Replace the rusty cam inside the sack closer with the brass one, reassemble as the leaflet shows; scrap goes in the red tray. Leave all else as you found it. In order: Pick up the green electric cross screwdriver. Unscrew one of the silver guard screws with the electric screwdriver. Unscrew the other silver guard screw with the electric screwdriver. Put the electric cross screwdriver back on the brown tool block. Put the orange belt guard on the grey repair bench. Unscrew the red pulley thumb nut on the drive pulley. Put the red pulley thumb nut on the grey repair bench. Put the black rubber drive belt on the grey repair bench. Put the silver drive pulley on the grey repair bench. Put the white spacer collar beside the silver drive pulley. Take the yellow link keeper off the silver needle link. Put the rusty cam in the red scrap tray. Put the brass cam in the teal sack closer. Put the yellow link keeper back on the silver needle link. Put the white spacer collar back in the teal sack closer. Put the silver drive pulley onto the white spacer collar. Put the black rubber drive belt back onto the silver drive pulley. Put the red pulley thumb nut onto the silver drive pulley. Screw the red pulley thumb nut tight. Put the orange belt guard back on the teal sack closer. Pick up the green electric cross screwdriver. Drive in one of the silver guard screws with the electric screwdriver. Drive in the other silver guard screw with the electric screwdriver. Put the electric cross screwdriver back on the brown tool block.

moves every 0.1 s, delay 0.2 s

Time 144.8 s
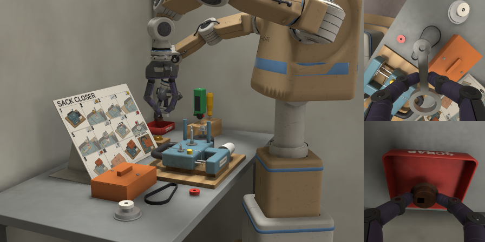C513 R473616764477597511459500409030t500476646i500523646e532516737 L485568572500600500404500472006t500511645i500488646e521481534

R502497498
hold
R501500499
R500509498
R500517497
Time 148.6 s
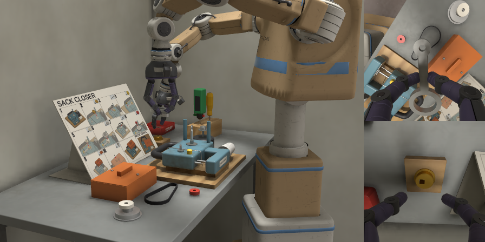C513 R475611709477597511459500409050t500467646i500533647e525511730 L485568572500600500404500472006t500511645i500488646e521480534

hold
hold
R499507501
R498517502
R499522501
R501520500
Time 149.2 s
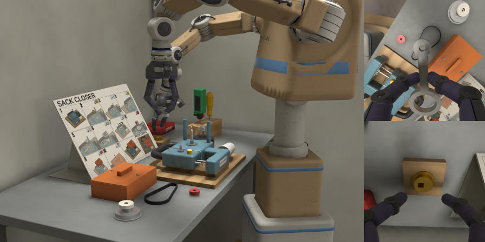C513 R474614709477597510459500409050t500467646i500533647e524513729 L485568572500600500404500472006t500511645i500488646e521480534

R502513499
R501505499
hold
hold
hold
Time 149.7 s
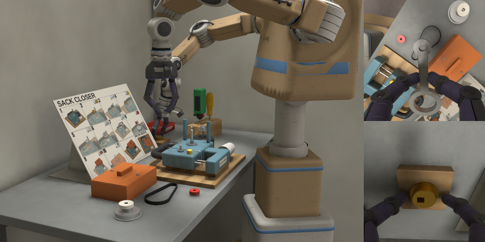C513 R474623709477597511459500409050t500467646i500533647e523518727 L485568572500600500404500472006t500511645i500488646e521480534

hold
hold
R502498500
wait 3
R501498499t500505500i500495500
hold
Ri500495500
Rt500504500i500495500
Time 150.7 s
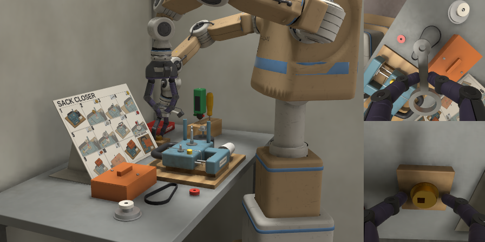C513 R474623709477597510459500409049t500467646i500533647e523518727 L485568572500600500404500472006t500511645i500488646e521480534

Rt500504500i500495500
Rt500504500i500495500
Rt500504500i500495500
Rt500502500i500496499
Rt500508498i500487496
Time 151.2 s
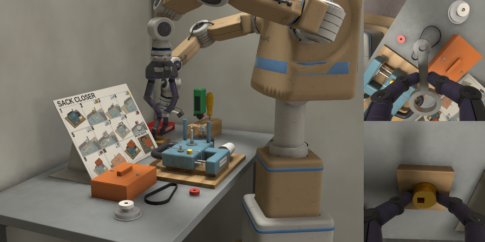C513 R474623709477597510459500409033t500475646i500525647e523518727 L485568572500600500404500472006t500511645i500488646e521480534

Rt500514495i500479492
Rt500515495i500478492
R501496499t500516495i500477492
R501487499
R501477498
R503465495
R505454491e501475506
R506447488e500470504
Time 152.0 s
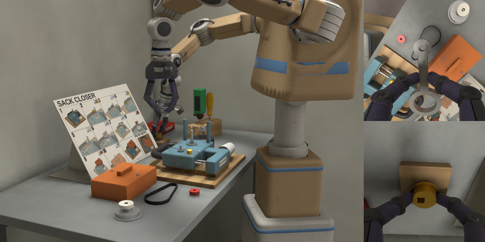C513 R474619709476597510459500409030t500477646i500523646e524516728 L485568572500600500404500472006t500511645i500488646e521480534

R508448486
R510449480
R513455472
R517464462e485473479
R520476455e480470469
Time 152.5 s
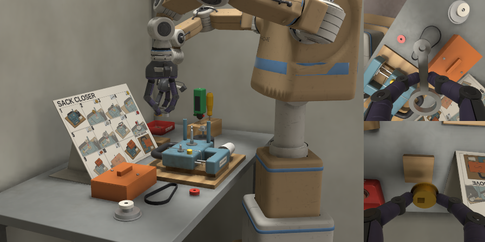C513 R477593702476596510459499409030t500477646i500523646e525502731 L485568572500600500404500472006t500511645i500488646e521481534

R522487451e478479464
R524495449e477485457
R524498448e478487452
R524499449e481490450
R524499449e485489444
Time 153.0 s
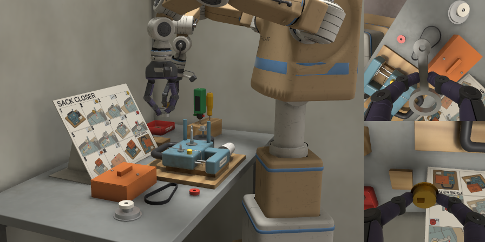C513 R486583682476597510459499409030t500477646i500523646e516490716 L485568572500600500404500472006t500511645i500488646e521481534

R523499450e489492444
R524499449e494496442
R524499449e500493441
R523499451e504494446
R521500455e506501452
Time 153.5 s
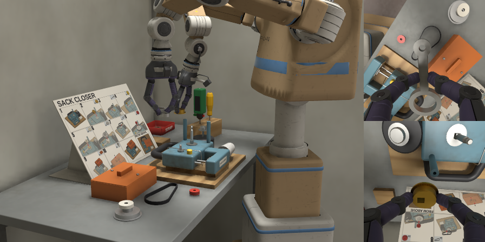C513 R498583654476597511459500409030t500477646i500523646e509485685 L485568572500600500404500472006t500511645i500488646e521481534

R515507470
R509513484
R503510495
R501505500
R501501501
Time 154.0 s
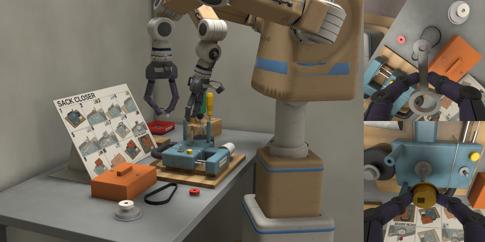C513 R508586632477597511459500409030t500477646i500523646e510486663 L485568572500600500404500472006t500511645i500488646e521481534

hold
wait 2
R501499501
hold
R501499502
R502500502
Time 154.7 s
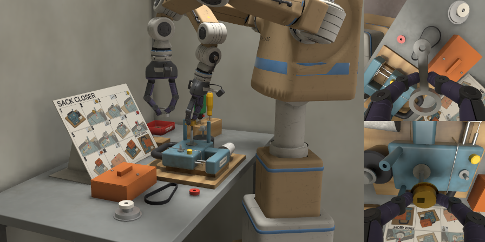C513 R508588632477597510459500409030t500477646i500523646e510488663 L485568572500600500404500472006t500511645i500488646e521481534

R502500502
hold
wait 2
R501499500
R502500500500501500500
R502502500
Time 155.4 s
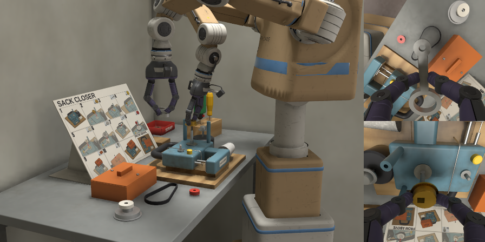C513 R508589632477597510459500409030t500477646i500523646e510488663 L485568572500600500404500472006t500511645i500488646e521481534

R501503501
R501504501
R501504500
R501504500
R501504501
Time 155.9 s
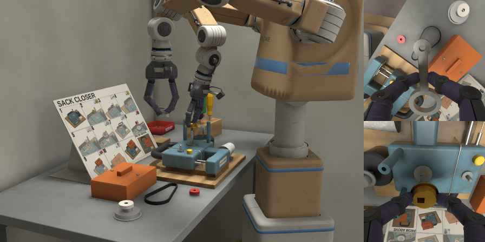C513 R508591632477597511458500409030t500477646i500523646e510490663 L485568572500600500404500472006t500511645i500488646e521481534

R502504501
R502504500
R501504500
R501504500
R501504501
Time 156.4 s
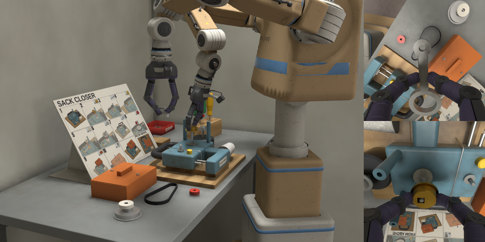C513 R508594632477597511458500409030t500477646i500523646e509492662 L485568572500600500404500472006t500511645i500488646e521481534

R501504501
R502504501
R502504500
R501504500
R501504501
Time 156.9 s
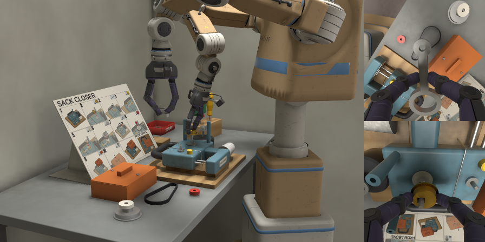C513 R508597632477597511458500409030t500477646i500523646e509495662 L485568572500600500404500472006t500511645i500488646e521481534

R501504501
R502504500
R502504500
R501504501
R501504501
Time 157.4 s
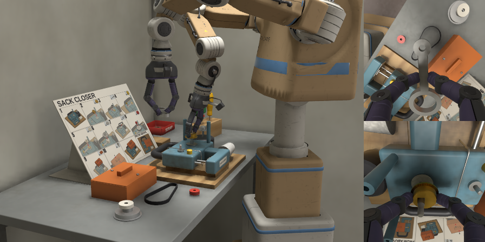C513 R508600632477597511458500409030t500477646i500523646e509497661 L485568572500600500404500472006t500511645i500488646e521481534

R501504501
R502504500
R502504500
R501504501
R501504501
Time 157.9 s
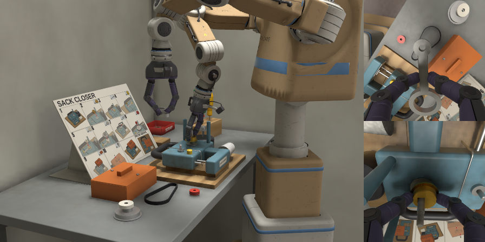C513 R508603632477597511458500409030t500477646i500523646e509500661 L485568572500600500404500472006t500511645i500488646e521481534

R501504500
R501504500
R501502501
hold
R501498500
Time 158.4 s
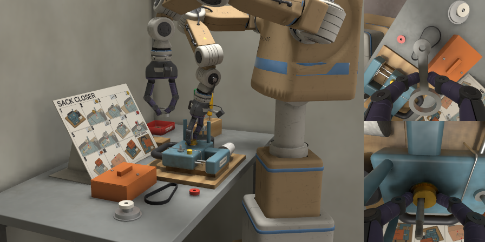C513 R508606632477597511458500409030t500477646i500523646e509503660 L485568572500600500404500472006t500511645i500488646e521481534

hold
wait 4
R501499501t500509497i500487496 L497499494500498500500
Rt500501500i500499500 L494500488500496500500
Rt500498500i500502500 L493501486500496500500
Rt500496500i500504500 L493501488499496500500
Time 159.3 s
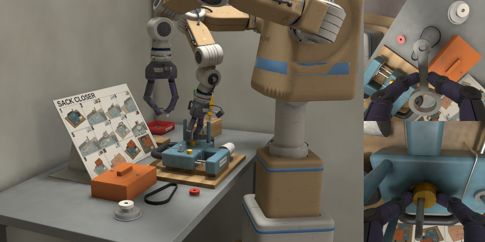C513 R508606632477597510458500409030t500477646i500523646e509503660 L484568571500600500404500471006t500511645i500488646e521481534

Rt500493500i500507500 L496499493
R501498501t500493500
R502493501t500496500i500504500
R502486500
R501478500
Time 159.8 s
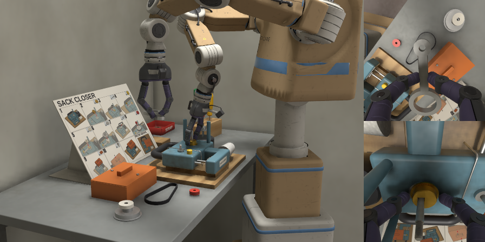C513 R508606632477597511458500409042t500471646i500529647e509502660 L481569566500600500406500466006t500511645i500488646e521482533

R501472500
R501467501
R501461501
R501455501500500498500e505464512
R500451502499500495500e509454518
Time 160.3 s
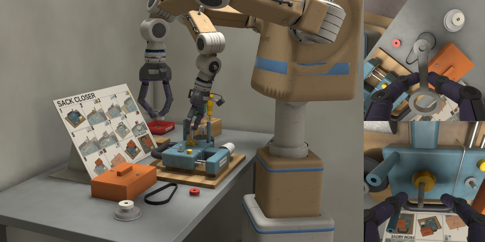C513 R508594632477597510458499409047t500468646i500532647e509493663 L481569566500600500406500466006t500511645i500488646e521482533

R495451505497500494500e510456528
R488457511497500493500
R477472521497500493500
R467487530497500493500
R462496535498500493500
